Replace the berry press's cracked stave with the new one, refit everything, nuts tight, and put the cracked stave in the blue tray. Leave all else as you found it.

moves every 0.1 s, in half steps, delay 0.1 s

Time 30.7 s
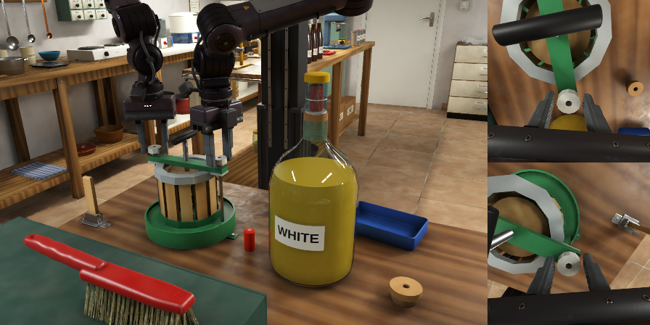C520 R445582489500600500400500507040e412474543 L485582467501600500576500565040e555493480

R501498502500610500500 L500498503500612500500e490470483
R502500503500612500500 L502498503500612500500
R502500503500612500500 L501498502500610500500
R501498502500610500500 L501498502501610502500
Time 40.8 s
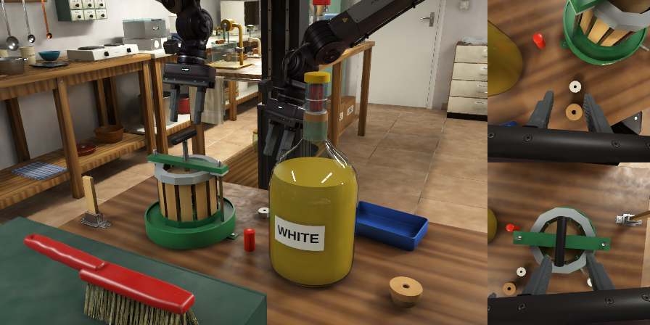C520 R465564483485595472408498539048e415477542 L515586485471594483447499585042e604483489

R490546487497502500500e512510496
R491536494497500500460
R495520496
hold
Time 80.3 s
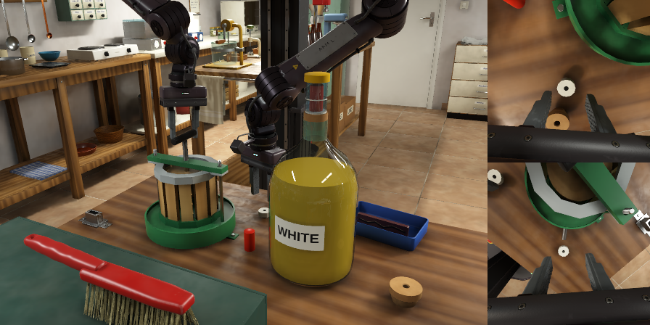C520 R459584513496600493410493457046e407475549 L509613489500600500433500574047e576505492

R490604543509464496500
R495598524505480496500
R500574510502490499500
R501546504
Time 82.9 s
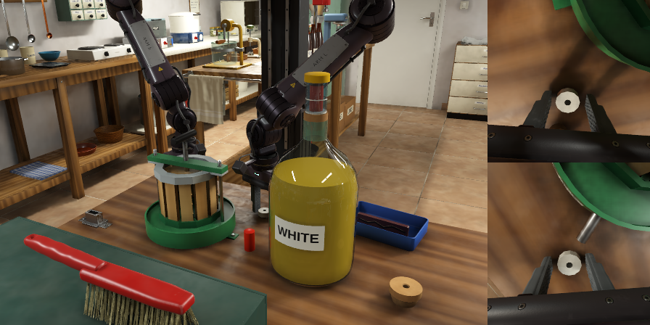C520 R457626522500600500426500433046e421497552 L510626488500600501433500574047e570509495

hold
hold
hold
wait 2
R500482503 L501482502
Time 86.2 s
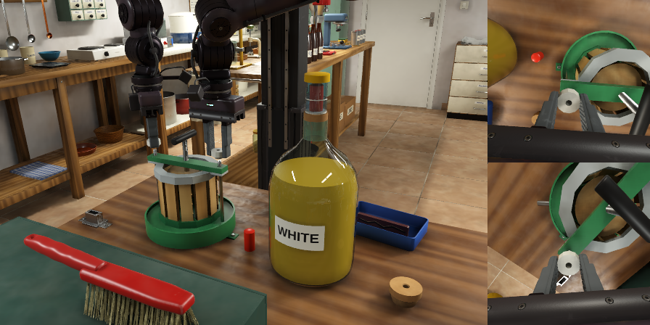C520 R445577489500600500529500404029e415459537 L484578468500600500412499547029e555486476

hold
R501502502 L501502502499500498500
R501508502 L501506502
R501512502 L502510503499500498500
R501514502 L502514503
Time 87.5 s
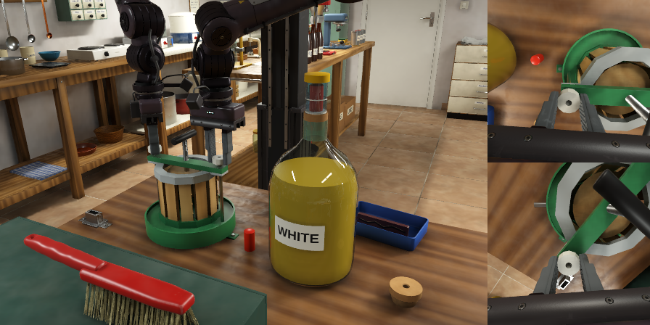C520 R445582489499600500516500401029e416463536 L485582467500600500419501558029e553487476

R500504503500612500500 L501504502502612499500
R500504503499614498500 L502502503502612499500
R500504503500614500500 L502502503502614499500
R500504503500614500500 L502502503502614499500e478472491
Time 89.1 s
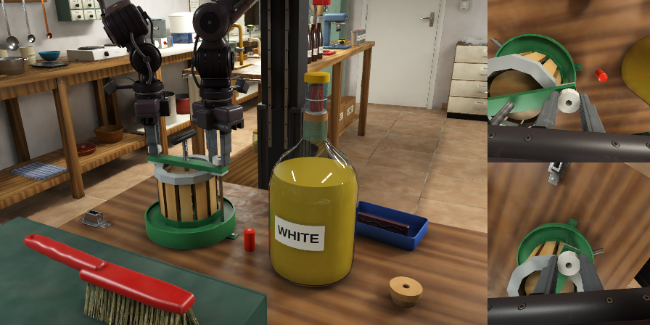C520 R445582489500600500508500600029e414489551 L485582467500600500565500424029e540462470

R501502502500614500500 L501500502499612498500e492504503
R500502503500614500500 L501500502500612500500e494502502
R500502503500614500500 L501500502500612500500e494502502
R500502503500612500500 L500500503500612500500e497502502
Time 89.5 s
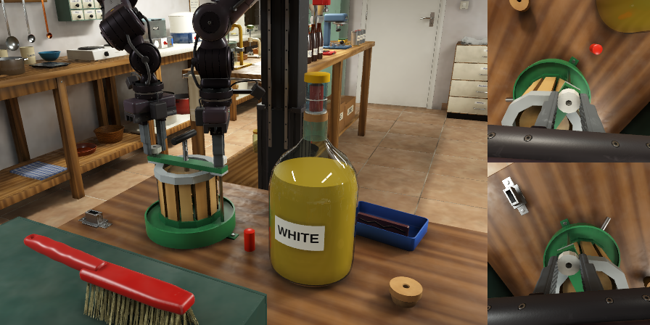C520 R445582489500600500580500560029e416494554 L485582467500600500486500401029e540462470

R500502503500612500500 L500500503500610500500e497504502
R500500503500614500500 L500500503498610501500
R500500503500606500511 L500500503500604500511
R500500503500566500500 L500500503500566500500
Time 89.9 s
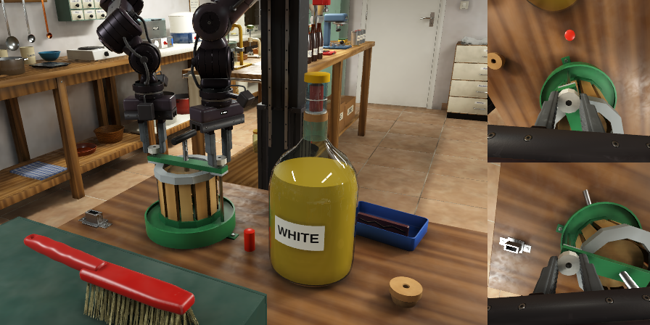C520 R445582489500600500598500481029e419499557 L485582467500600500417500444029e539461470

hold
R500500503500504500500
L500500503500500500500
hold
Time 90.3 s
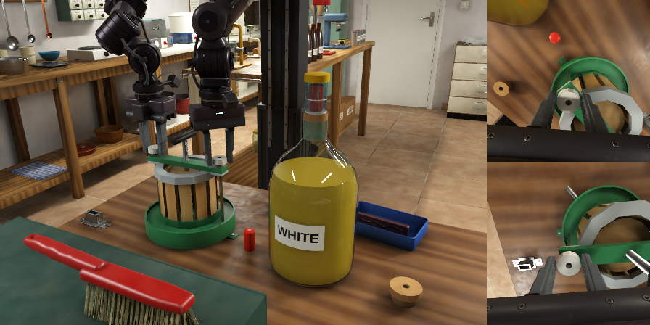C520 R445582489500600500588500453040e420501558 L484582468500600500404500470040e537459471

R501498502
hold
hold
L503498500
hold
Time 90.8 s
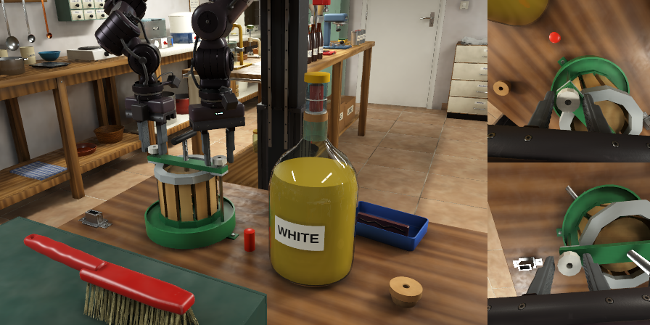C520 R445582489500600500588500453040e420501558 L484582468500600500404500471040e537458471

L503498500
hold
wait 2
R502498503500452500500 L501498502498452501500
R501498502500404500500 L501498502498404501500
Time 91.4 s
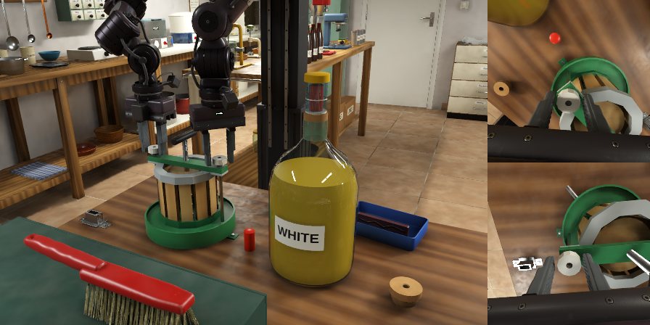C520 R445582489500600500588500453040e420501558 L485582467500600500404500470040e537458471

R500498500500390500500 L504500502500388500500
R501498502500388500500 L503500500500388500500
R502498503500386500500 L501500502500388500500
R501498502500388500500 L502498503500388500500
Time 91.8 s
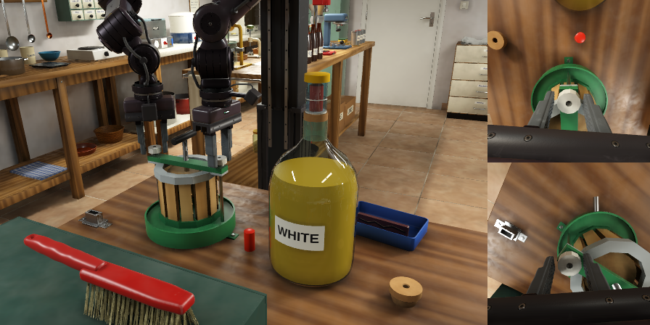C520 R445582488500600500596500528040e417497556 L485582467500600500453500412040e543465470

R500498503498388501500 L502498503500388500500
R500498503498388501500e490470483 L501498502500388500500
R500498503500388500500 L501500502500388500500
R501498502500388500500 L501500502500388500500
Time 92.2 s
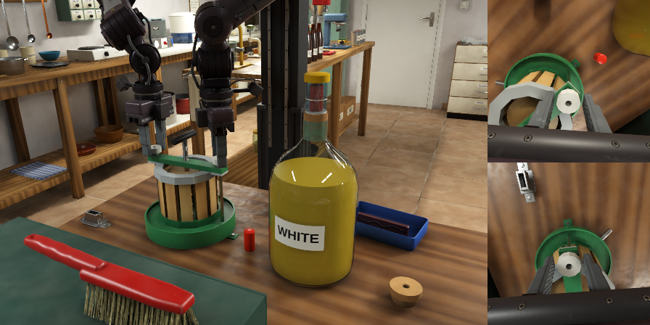C520 R445582489500600500541500591040e415491553 L485582467500600500536500407040e547472471

R502500503500386500500 L502500503500388500500
R501498502500386500500 L502498503500388500500
R501498502500388500500 L501498502499388498500
R501498502500388500500 L500498503499386498500
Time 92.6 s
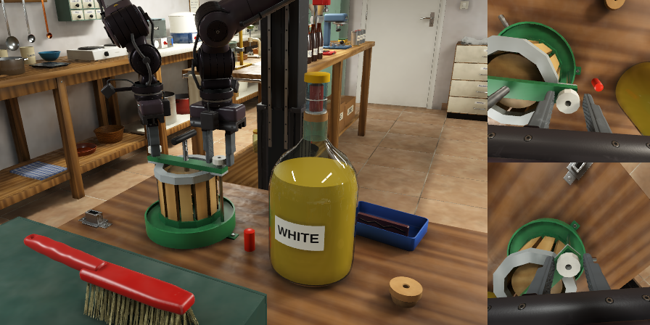C520 R445582489500600500458500591040e413485550 L485582467500600501594500466040e551479473

R501498504500388500500 L500498503500386500500
R500498503500388500500 L501500502500388500500e503522510
R501498502500386500500 L502500503500388500500
R501498502499386498500 L500498503500388500500
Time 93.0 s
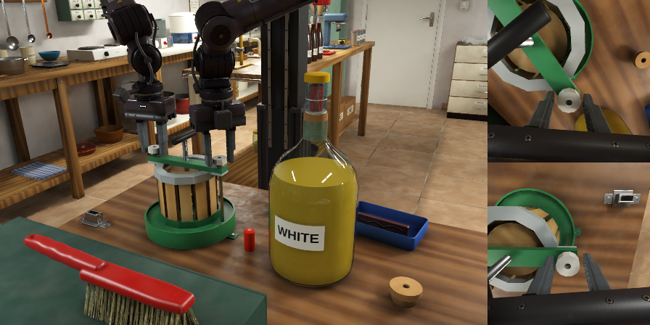C520 R445582489500600501404500528040e412480546 L485582467500600501587499549040e553485475

R501498504500388500500 L502498503499388498500
R501498504500388500500e508466477 L501498502499388498500
R501498502500388500500 L500498503500388500500
R500498500500396500479 L500498503500394500479
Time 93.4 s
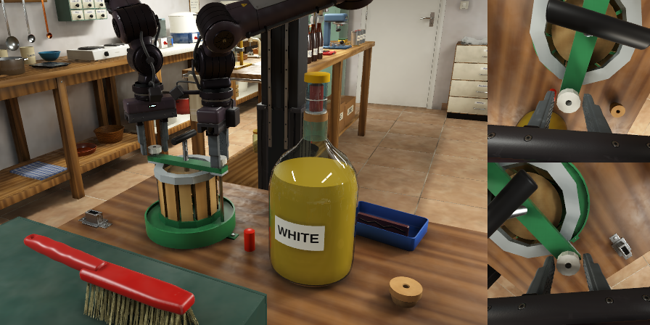C520 R445582489500600500416500446040e413473543 L485582467500600500521500598040e554491479

R501498502500434500500 L502500503500434500500
L502500503500478500500
L501498502
hold
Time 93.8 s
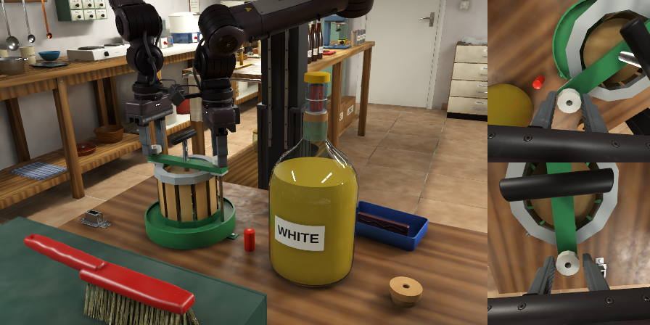C520 R445582489500600500453500412031e414469540 L485582467500600501471499596029e555494481

R500500503500500500500
hold
hold
R500500503500548500500 L500498500498546501500
R500500503500596500500 L500498500498594501500
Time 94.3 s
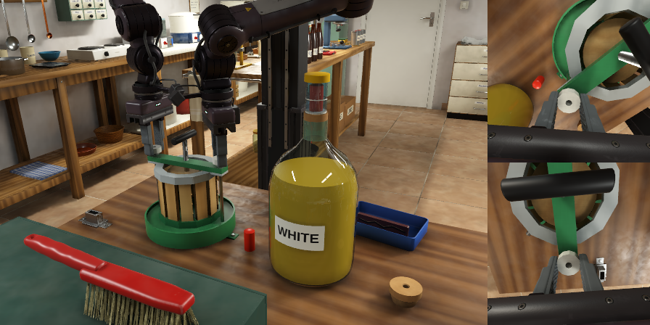C520 R445582489500600500449500414029e414469540 L485582467500600501475499597029e555494481

R501500502500612500500 L500498503500612500500
R498500501500612500500 L500498503500614500500e488470481
R498500501500612500500 L500498503500614500500
R498500501498614501500 L500498503500612500500
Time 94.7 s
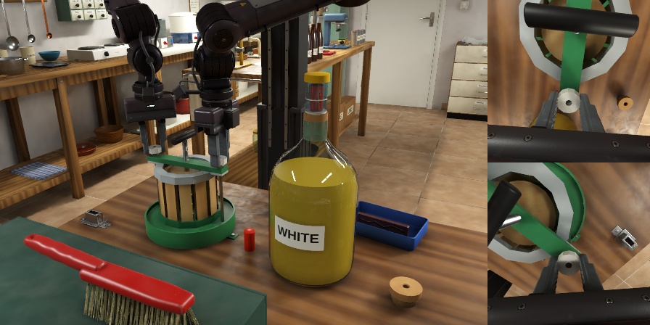C520 R445582489500600501402500480029e412475544 L485582467501600500555499583029e554489477

R498500501498614501500 L500498503500612500500
R498500501500614500500 L500498503500614500500
R498500501500614500500 L501498504500614500500
R498500501500612500500 L501498504501612502500
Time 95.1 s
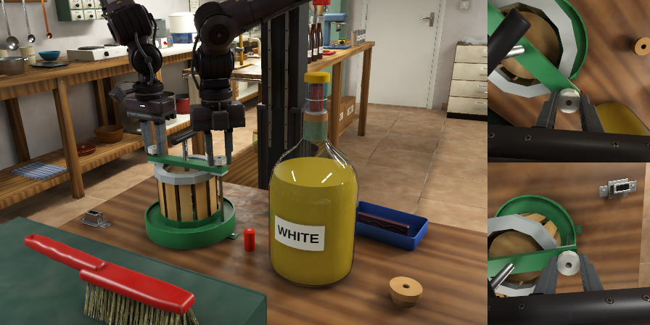C520 R445582489500600500421500561029e412482548 L485582467501600500599499513029e552484475

R496500501500612500500e508520507 L502498503500612500500e484468489
R497500502500614500500 L502498503500612500500
R497500502500614500500 L502498503500614500500
R497500502500614500500 L502498503500614500500
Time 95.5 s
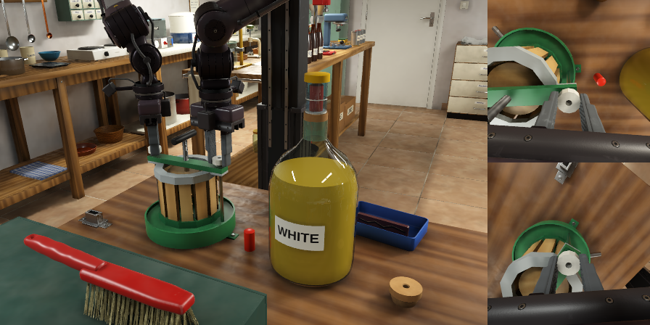C520 R445582489500600500495500600029e413487551 L485582467500600499575499434029e549477472

R497500502500614500500 L502498503500612500500
R495500504500614500500 L502498503500612500500
R495500504500612500500 L504498502500612500500
R496500505500612500500 L504498502500614500500
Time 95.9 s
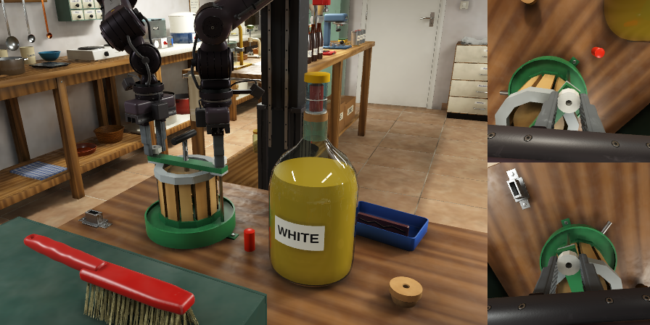C520 R445582488500600500572500569029e415493554 L484582467500600499499499400029e546471471

R496500505500614500500 L504498502500614500500
R496500505500614500500 L504498502500612500500e468464501
R498500504500612500500 L503498500500612500500
R498500504500604500511 L503498500500604500511
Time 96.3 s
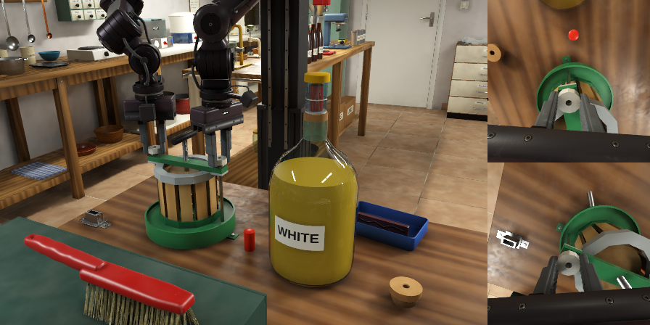C520 R445582488500600500600500491029e418498557 L485582467499600500423499436029e541463470

R499500506500566500500 L503498500500564500500
L503498500500522500500
L503498500500504500500
R501498502500500500500
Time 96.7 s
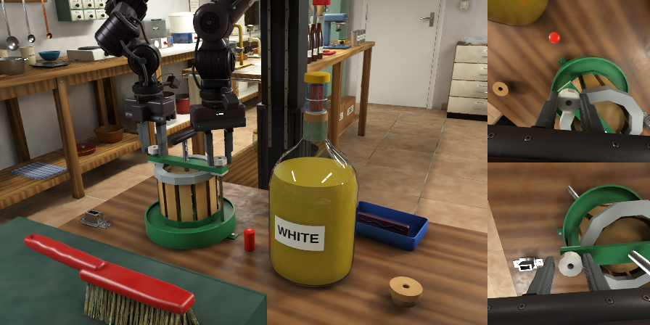C520 R444583489500600500588500453040e421501558 L485582468499600500404500471029e537459471

hold
R503496500
hold
hold
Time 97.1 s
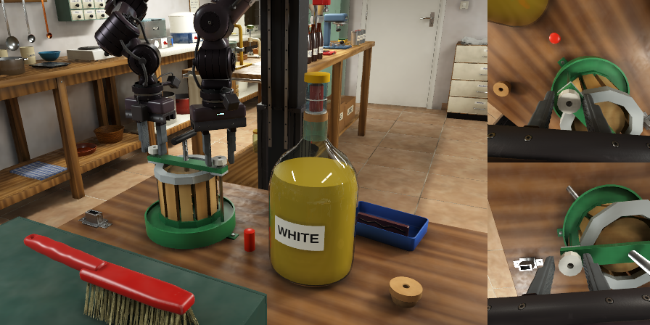C520 R444582489500600500588500453040e421501558 L485582467499600500404500471040e538459471

hold
hold
hold
L500498503
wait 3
R501498502500452500500 L501500502500452500500
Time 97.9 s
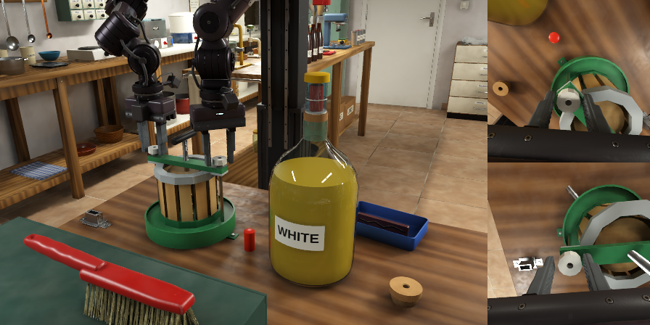C520 R445582489500600500588500453040e421501558 L485582467499600500404500471040e537459471

R501498502500404500500e484476485 L501500502500404500500
R501498502500390500500 L501500502500388500500
R501498502500388500500 L501498502500388500500
R501498502500386500500 L502498503500388500500
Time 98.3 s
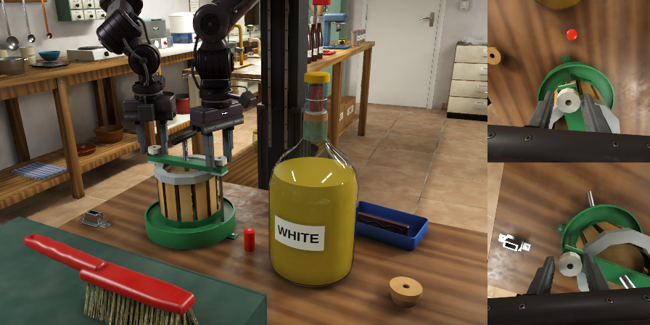C520 R445582489500600500600500507040e418498556 L484582467499600500435500424040e542464470

R501498502500388500500 L502498503499388498500
R500498503500388500500 L501498502499388498500
R500498503500388500500 L501498502500388500500
R501498502500388500500 L501500502500388500500
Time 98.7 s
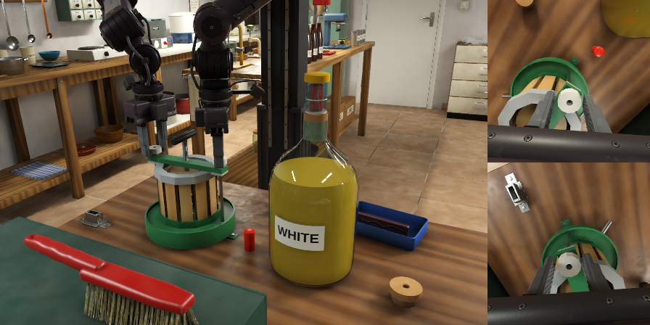C520 R445582489500600500560500580040e415493554 L484582468500600500515500401040e546471471

R501498502500386500500 L501500502500388500500
R501498502500386500500 L502498503500386500500
R502498503500388500500e494468479 L502498503500386500500
R502498503500388500500 L501498502500388500500
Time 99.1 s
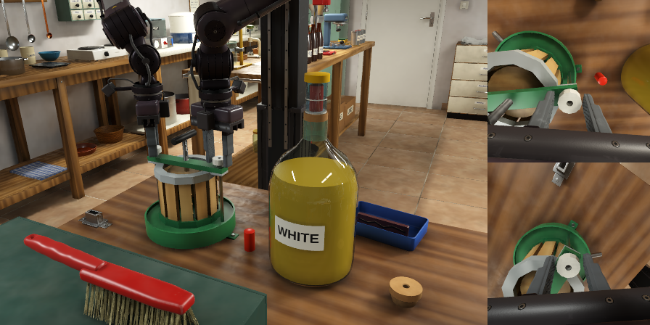C520 R444582489500600500478500598040e413488551 L484582468500600500585500447040e550478473

R501498502500388500500 L501498502500388500500e503522510
R501498502500388500500 L502500503499388498500
R501498502499388498500 L500500503499388498500
R501498504500388500500 L500498503500388500500
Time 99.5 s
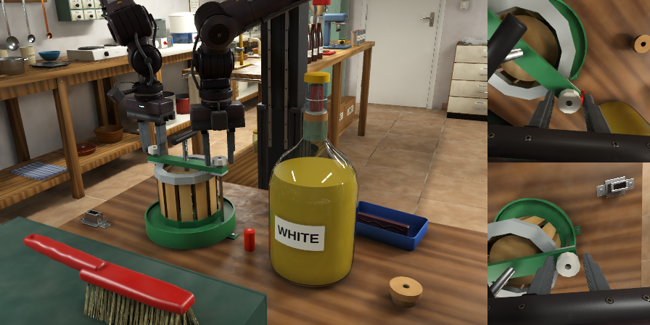C520 R445582489500600500412500548040e412481547 L485582467500600500596499529040e552484475

R500498503500386500500 L501498502498388501500
R501498502500386500500 L502498503500386500500
R501498502500388500500 L502498503500388500500
R501498502500388500500 L501500502500388500500
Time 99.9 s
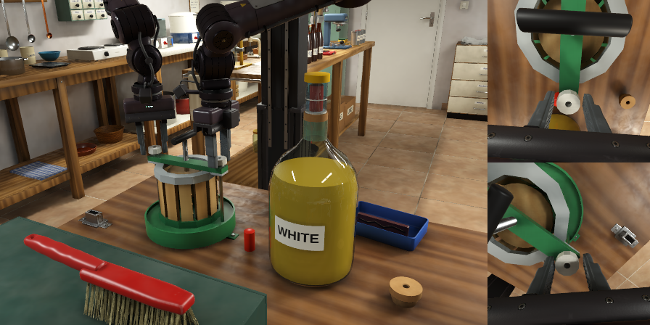C520 R445582489500600500407500464040e412475544 L485582468500600500541500591040e554490478

R501498502500396500479 L501500502500396500479
R502498503500434500500 L500498503500434500500
hold
hold
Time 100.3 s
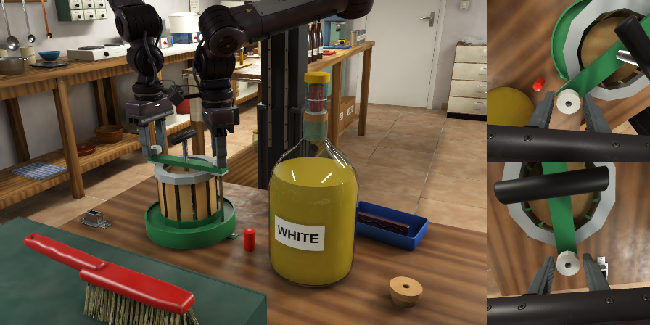C520 R445582489500600500452500412040e414469540 L485582467500600500472500596040e555495481

L501498502500500500500
hold
hold
hold
R500498503500548500500 L501498504500548500500e492484489
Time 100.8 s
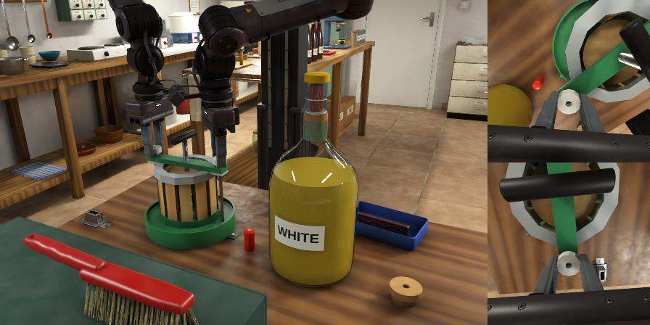C520 R445582489500600500453500412029e414469540 L485582467500600500470500595029e555495481

R500498503500594500500 L501498504500596500500
R500498503500610500500 L501498504500612500500
R500498503500612500500 L501498504500612500500
R498498501500614500500 L500498503500612500500
